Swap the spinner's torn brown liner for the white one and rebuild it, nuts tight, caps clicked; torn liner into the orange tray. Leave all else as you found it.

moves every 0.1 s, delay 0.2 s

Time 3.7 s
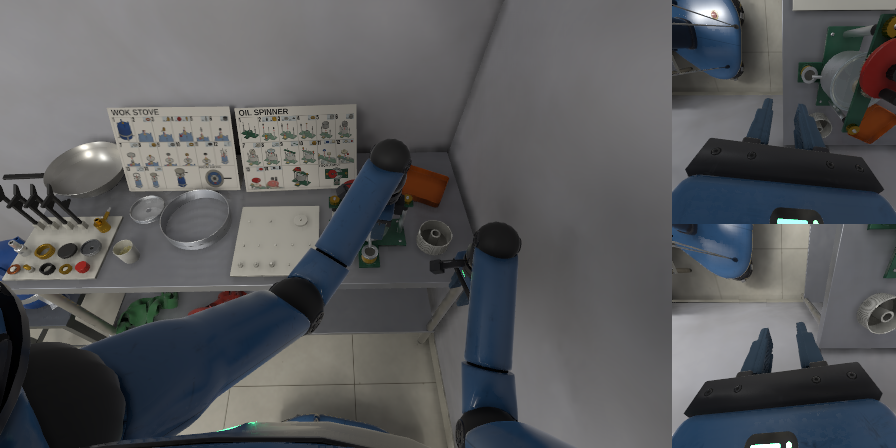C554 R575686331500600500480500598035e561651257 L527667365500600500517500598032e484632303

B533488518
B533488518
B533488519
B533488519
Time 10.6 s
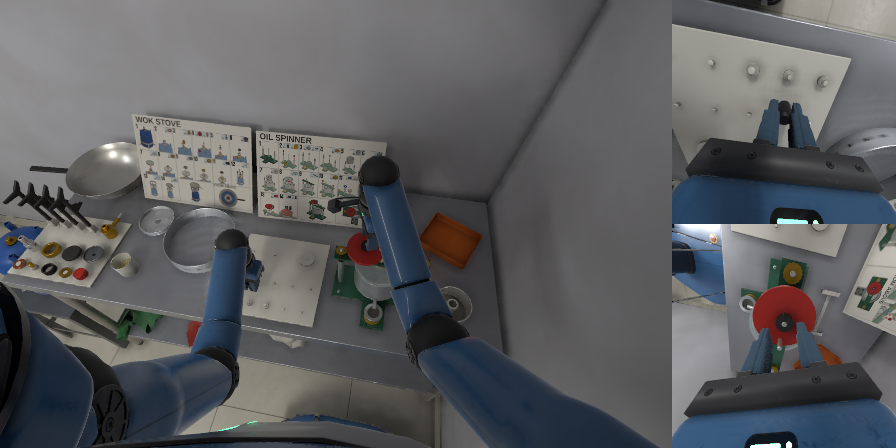C554 R522675363501600500479500598035e542635288 L439728356500600500402500519018e448650279

R500508500500499500500
R500507500
R500505500
R500503500
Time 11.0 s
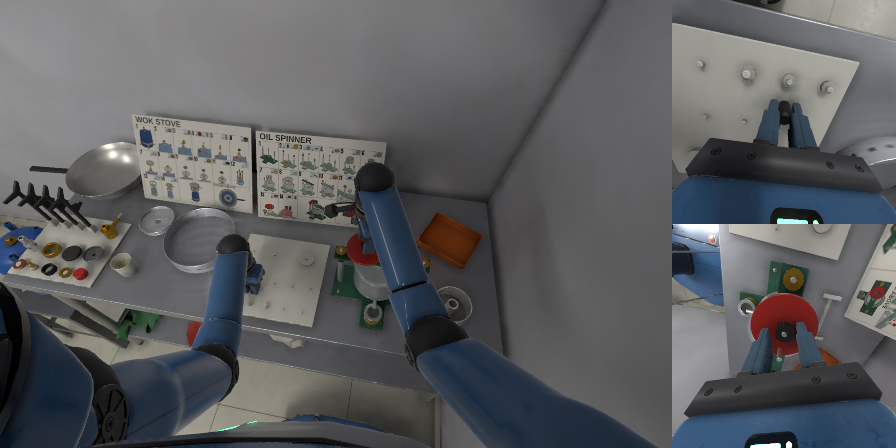C554 R521679363501600500479500598035e542636287 L439732356500600500402500518018e448650280

hold
hold
hold
R500500499501500500465
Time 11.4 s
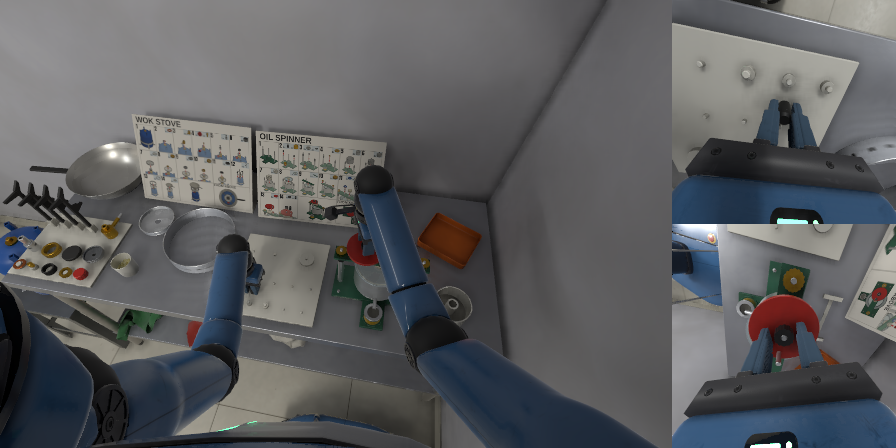C554 R521681363501600500479500598035e542636287 L439732356500600500402500518018e448650280

hold
hold
hold
hold
hold
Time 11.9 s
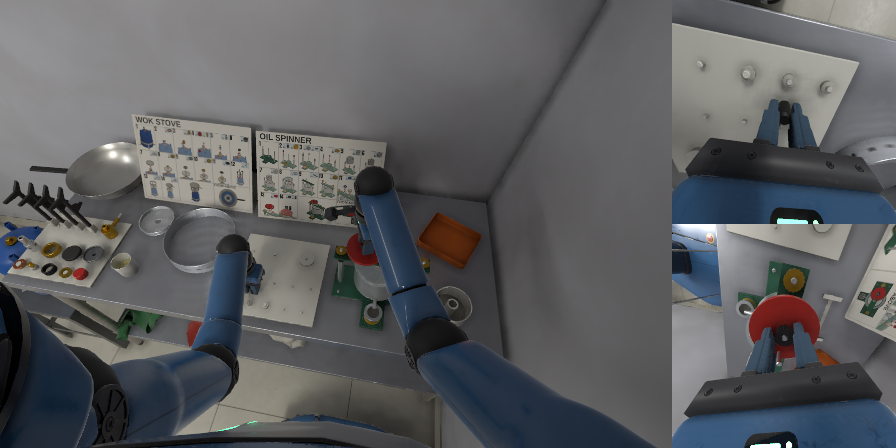C554 R521681363500600501479499598024e542636287 L439732356500600500402500518018e448650280

R501499499499487500500
R501499500499464500500
R501499500500448500500
R501499500500443500500
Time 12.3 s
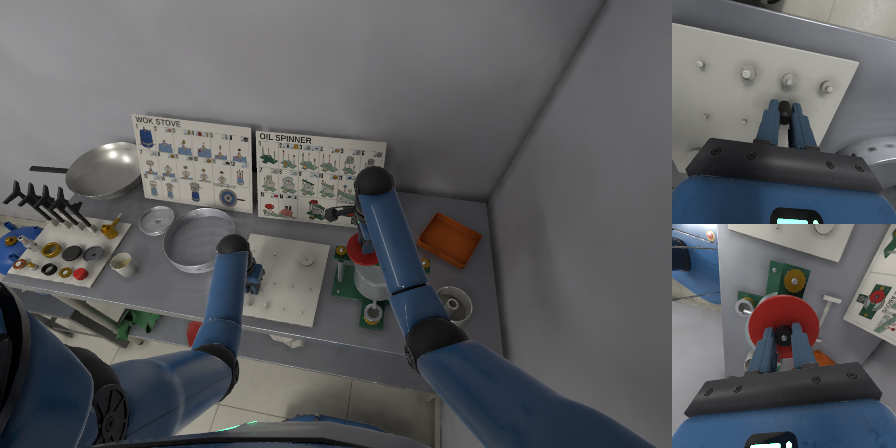C554 R521681363500600500471500596024e542636287 L439732356500600500402500518018e448650280

R501499500499443500500
R501499500500443500500
R501499500500443499500
R500499500500443499500
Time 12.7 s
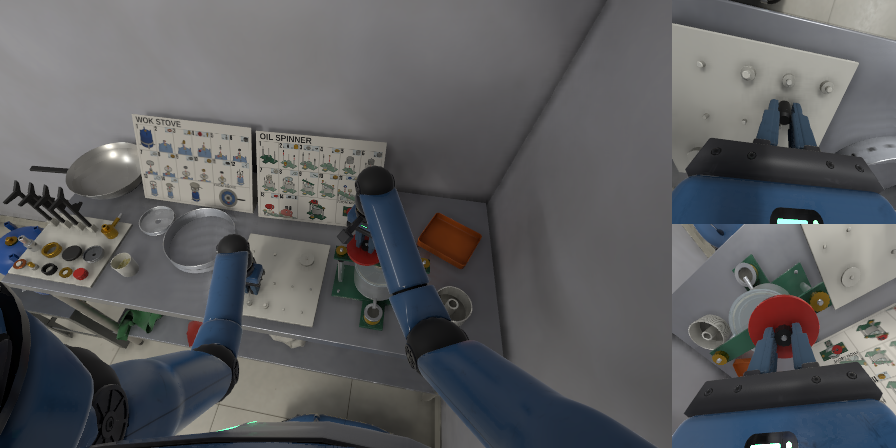C554 R521681363500600500410500543024e542636287 L439732356500600500402500518018e448650280

R500499500500444500500
R500499500500444499500
R500499500500443499500
R500499500500443499500
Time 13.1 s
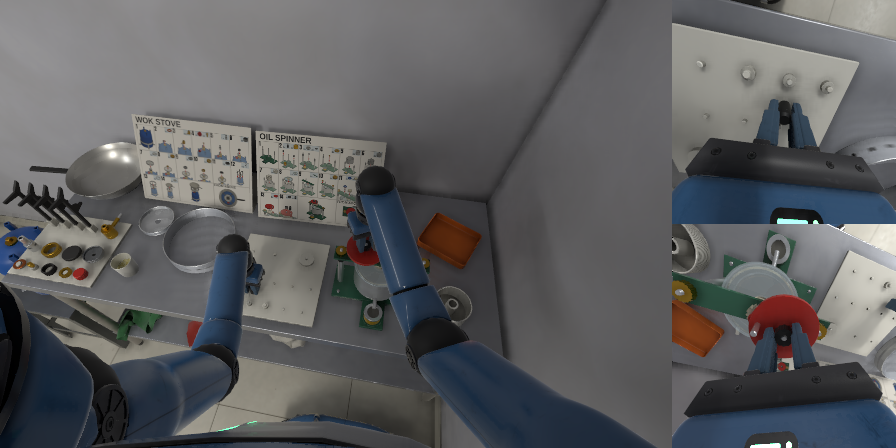C554 R521681363499600500409500458024e542636287 L439732356500600500402500518018e448650280

R500499500500443499500
R500499500500443499500
R499499500500444499500
R499499499500444500500
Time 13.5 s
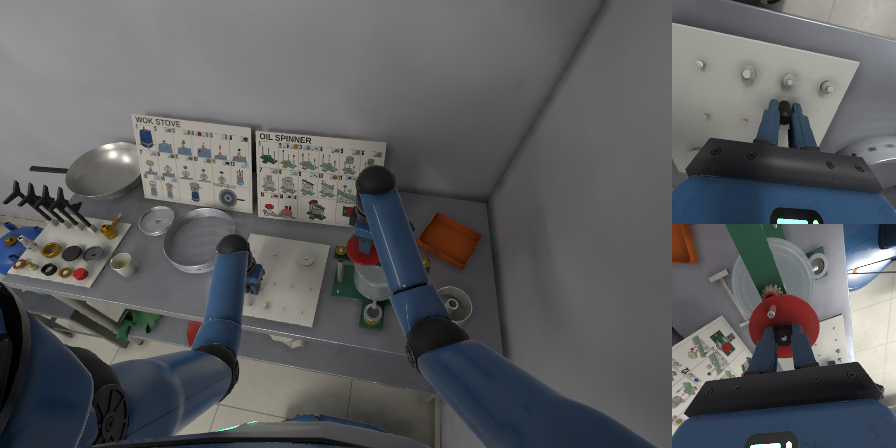C554 R521681363500600500474500403024e542636287 L439732356500600500402500518018e448650280

R499499499501443500500
R499499499500443500500
R499499499500443500500
R500499499501443500500
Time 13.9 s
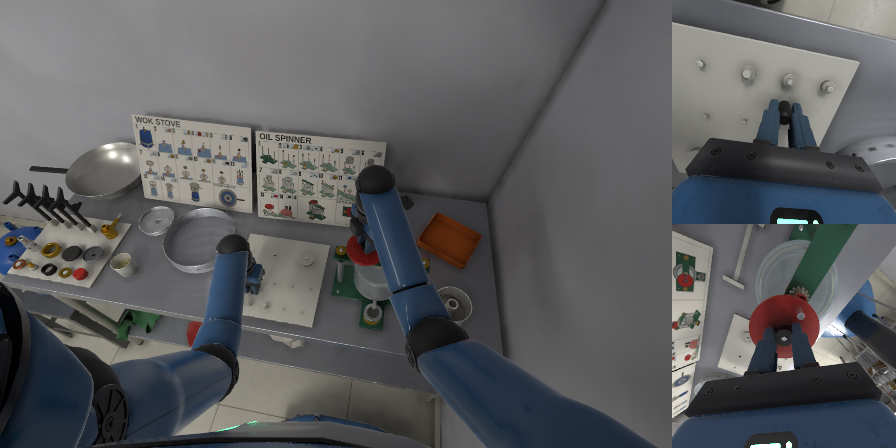C554 R521681363500600500558500418024e542636287 L439732356500600500402500518018e447650280

R500499499500457500500
R500499498500480500500
hold
hold
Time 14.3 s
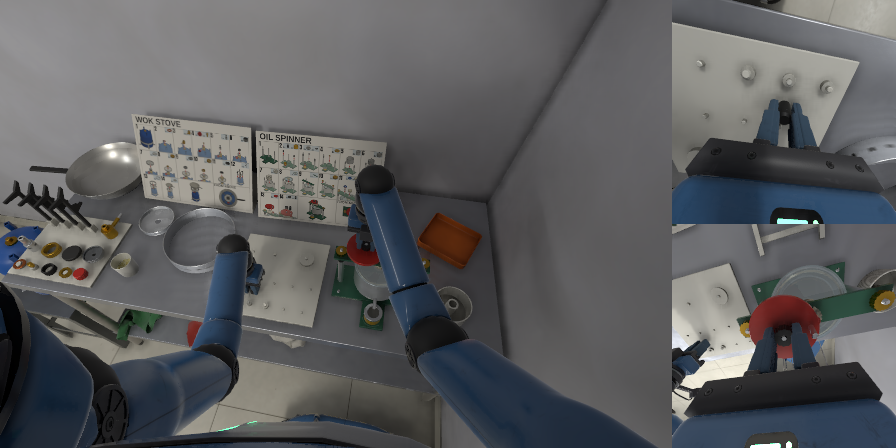C554 R521681363500600500599500483024e542636287 L439732356500600500402500518018e448650280

R500499498500500500510
R500499498500500500509
hold
hold
hold
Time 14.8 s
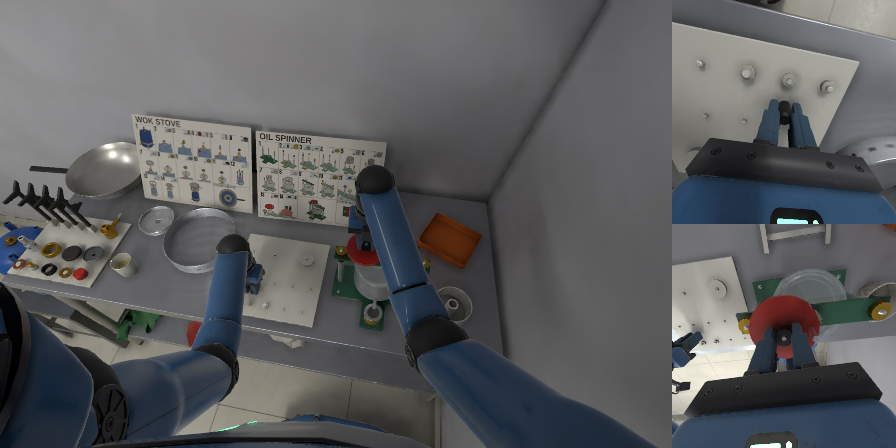C554 R521681363500600500599500489024e542636287 L439732356500600500402500518018e448650280

hold
R500500500500504500500
R500501501500524500500
R500501500500545500500
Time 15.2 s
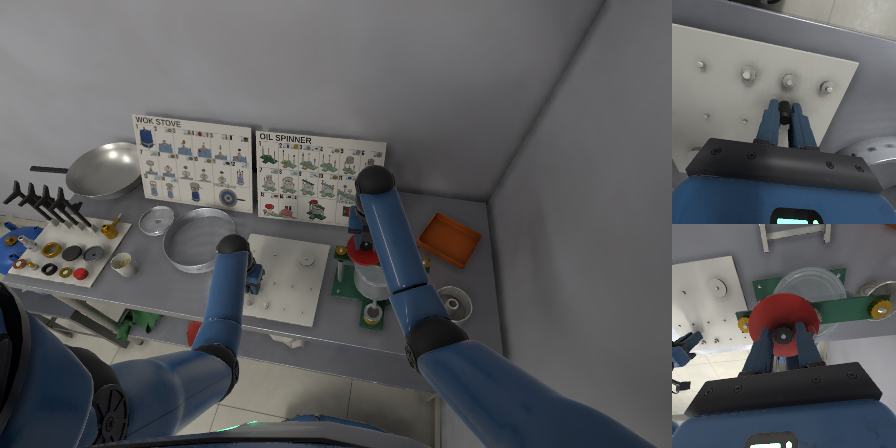C554 R521681363500600500599500489033e542636287 L439732356500600500402500518018e448650280

R500500500500553500500
R500499500500554500500
R500499500500555500500
R500499499500555500500
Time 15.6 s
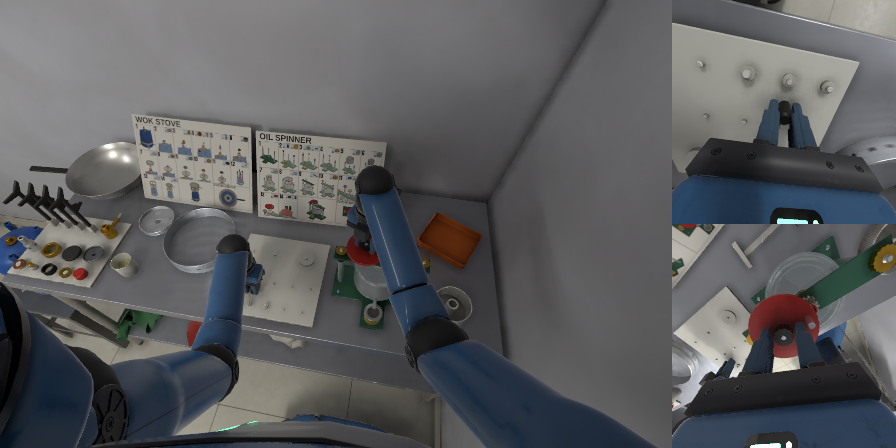C554 R521681363500600500577500437033e542636287 L439732356500600500402500518018e448650280

R500500500500554500500
R500500500500554500500
R500499500500555500500
R500499499500555500500
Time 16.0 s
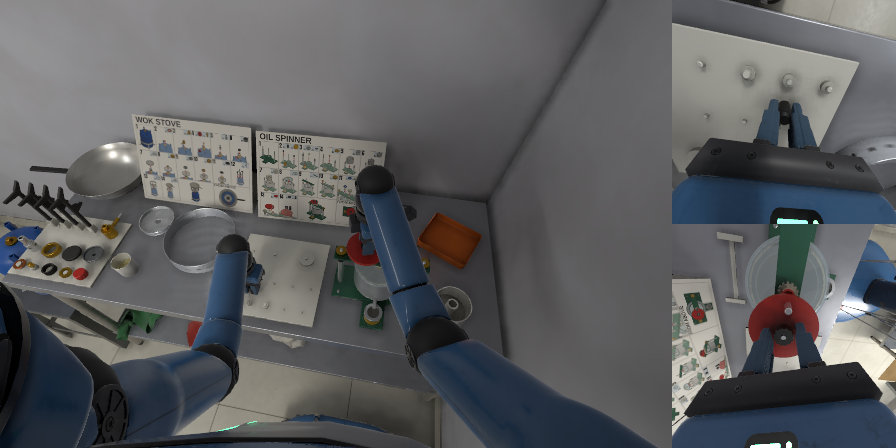C554 R521681363500600500504500400033e542636287 L439732356500600500402500518018e448650280

R500500499500555500500
R500500500500555500500
R500500500500554500500
R500500500500554500500
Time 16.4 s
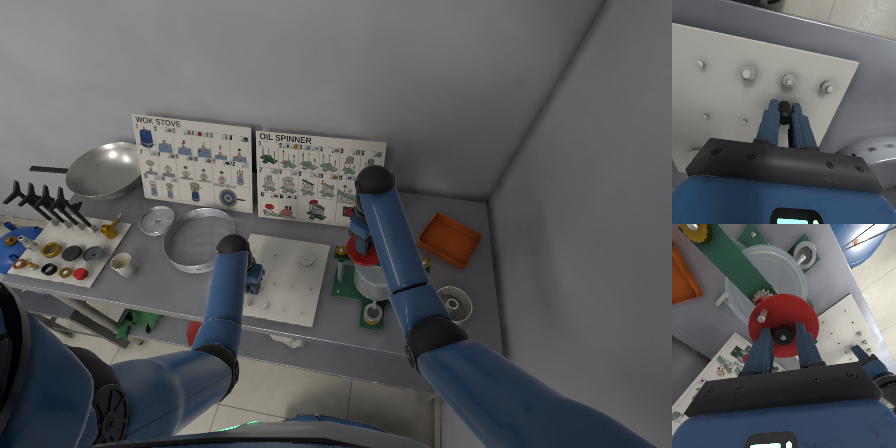C554 R521681363500600500428500431033e542636287 L439732356500600500402500518018e448650280

R500500500500555500500
R500499500501555500500
R500499500501555500500
R500500499500555500500
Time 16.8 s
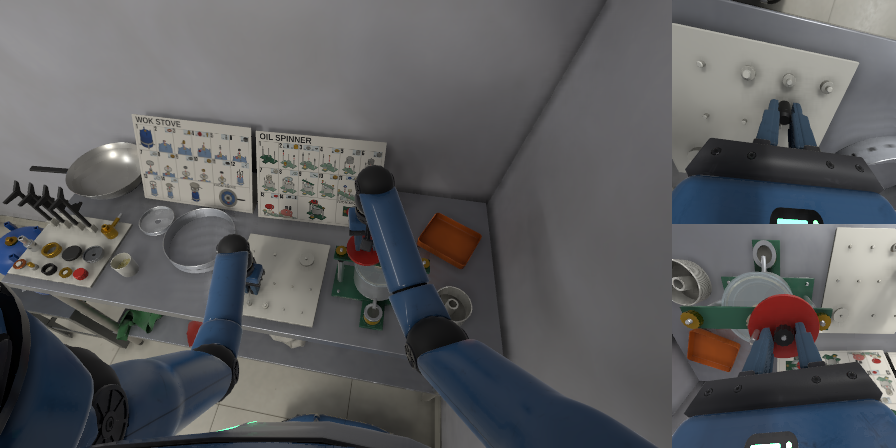C554 R521681363500600500400500508033e542636287 L439732356500600500402500518018e448650280

R501500499500554500500
R501500500500554500500
R500500500500555501500
R500499500501555501500
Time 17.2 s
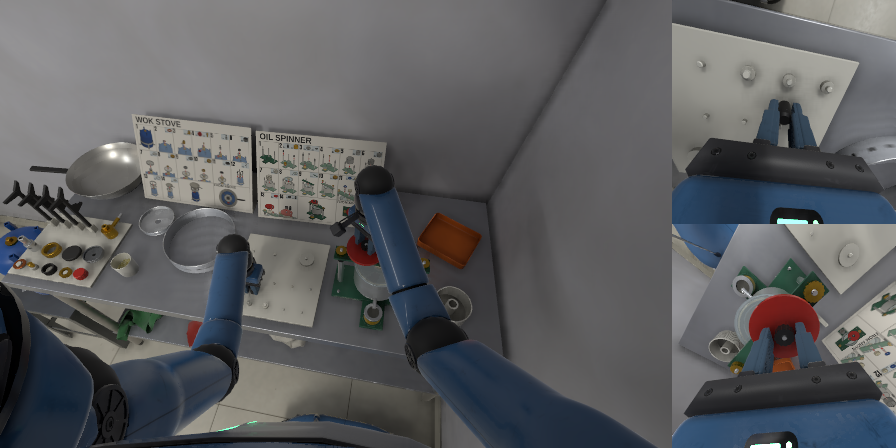C554 R521681363500600500440500580033e542636287 L439732356500600500402500518018e448650280

R500499500500554500500
R500500499500554500500
R500500499500555500500
R500500500500551500500
